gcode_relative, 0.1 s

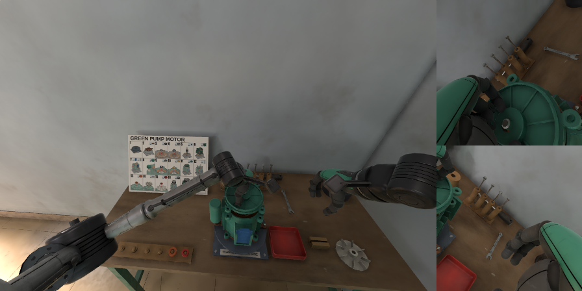R 400 -238 318, 1 -1 -100, 99 13 0, 39, tips 15 20 124, 24 74 126, 6 73 125, -10 40 66, -21 39 59. L 457 -35 244, -3 -2 -100, -94 35 2, 25, tips 17 -20 108, 16 -75 108, 6 -45 62, -10 -43 56, -22 -42 51. Base. Camera 99 10 691, 82 9 -57, 11 -99 0

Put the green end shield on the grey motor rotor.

T1 G91 G1 X0.0 Y0.0 Z0.0 A0.0 B0.0 C0.0 S38.9
T2 G91 G1 X-0.2 Y-0.1 Z-1.6 A0.0 B0.0 C0.0 S10.3
